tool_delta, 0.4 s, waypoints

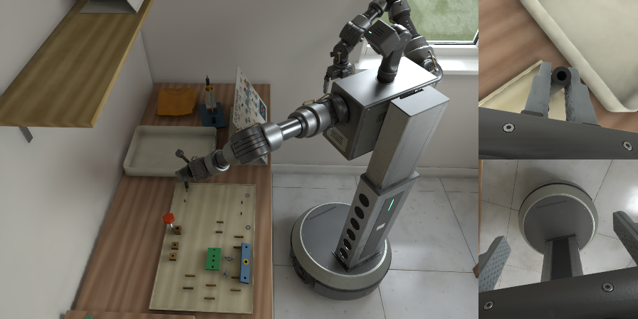R 443 1069 1462, 0 100 0, 89 0 46, 110. L -254 1148 1005, -45 71 55, 77 0 63, 16. Base. Camera 2063, -2 73 68, 100 2 0

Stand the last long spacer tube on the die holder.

R500500500 L619575467490499510497 B500500500
